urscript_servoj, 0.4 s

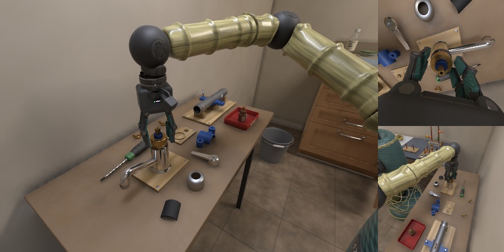R joints 115 30 79 107 -69 -86 -73, 666 -2 910, 1 0 -100, 55 83 0, 56. Torso joints 417. Camera 351 297 1199, 49 -70 -52, -82 -58 0
servoj([2.0136, 0.5261, 1.3823, 1.8588, -1.2042, -1.5066, -1.2739])
rq_move(128)
set_torso([0.417])

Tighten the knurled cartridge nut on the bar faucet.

servoj([2.0051, 0.5283, 1.3909, 1.8598, -1.2096, -1.5105, -1.3886])
